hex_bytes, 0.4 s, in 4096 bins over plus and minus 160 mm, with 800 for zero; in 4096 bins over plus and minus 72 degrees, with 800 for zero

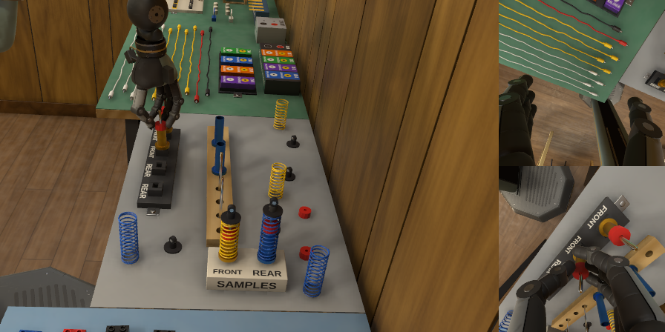R -152 538 967, 6 100 0, 68 -4 73, 12, tips 0 -18 144, 23 -3 144, 0 12 146, -23 11 146. L -220 372 1344, 0 100 0, 37 0 -93, 126, tips 0 76 145, 23 -74 147, 0 -74 147, -23 -74 147. Base. Camera 1451, 5 55 83, 100 -8 0

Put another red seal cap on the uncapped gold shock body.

7DA79F7F87DC82D505CD980079080280088A80C80087180180088E802800800800800800800000800800800800800800800800800800800800800800800
